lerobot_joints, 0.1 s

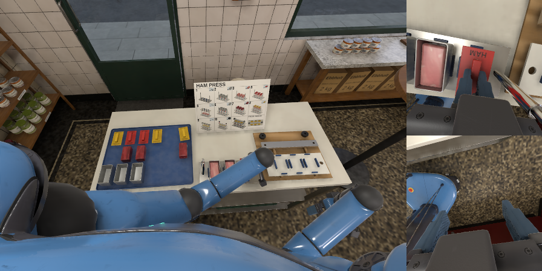R joints 44 -3 113 0 -110 -58, 317 -444 982, 0 0 -100, 23 -97 0, 94. L joints -48 23 71 -13 -88 61, 471 -138 951, 25 6 -97, 24 -97 0, 13. Torso joints 831. Base. Camera 99 13 1744, 54 10 -84, 19 -98 0
{"right_j1.pos": 44.0, "right_j2.pos": -2.9, "right_j3.pos": 113.0, "right_j4.pos": 0.1, "right_j5.pos": -110.2, "right_j6.pos": -57.6, "right_grip.pos": 100, "left_j1.pos": -47.8, "left_j2.pos": 23.4, "left_j3.pos": 71.4, "left_j4.pos": -13.3, "left_j5.pos": -87.6, "left_j6.pos": 61.1, "left_grip.pos": 14, "t1.pos": 831.1, "forward.pos": 0.0, "left.pos": 0.0, "turn_left.pos": 0.0}

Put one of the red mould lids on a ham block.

{"right_j1.pos": 44.0, "right_j2.pos": -2.9, "right_j3.pos": 113.0, "right_j4.pos": 0.1, "right_j5.pos": -110.2, "right_j6.pos": -57.6, "right_grip.pos": 100, "left_j1.pos": -47.8, "left_j2.pos": 23.3, "left_j3.pos": 70.7, "left_j4.pos": -13.3, "left_j5.pos": -86.9, "left_j6.pos": 61.2, "left_grip.pos": 7, "t1.pos": 831.1, "forward.pos": 0.0, "left.pos": 0.0, "turn_left.pos": 0.0}
